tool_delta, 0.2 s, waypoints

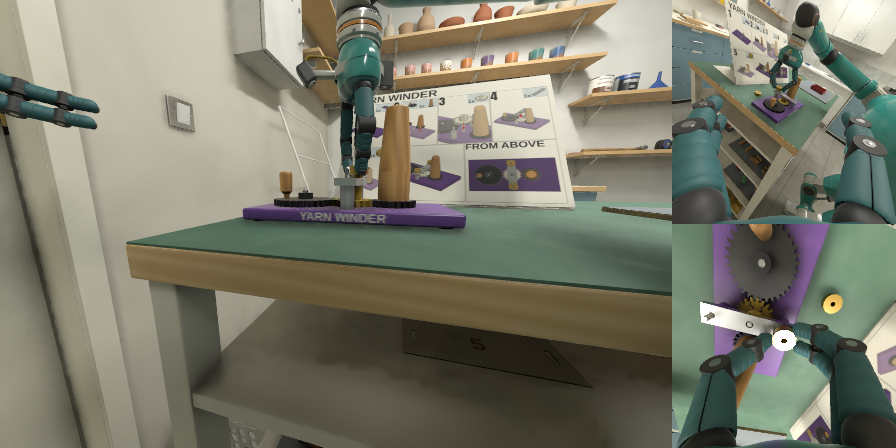R 32 -28 334, 1 100 0, -9 0 100, 21, tips 0 -21 146, 12 17 146, -12 17 146. L -301 -112 238, 95 7 29, 30 -33 -90, 126, tips 0 75 145, 12 -74 147, -12 -74 147. Base. Camera 44, 0 18 98, 100 0 0

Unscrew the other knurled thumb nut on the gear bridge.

R500500500500500546502t500500500i500501500m500501500 L500500500 B500500500
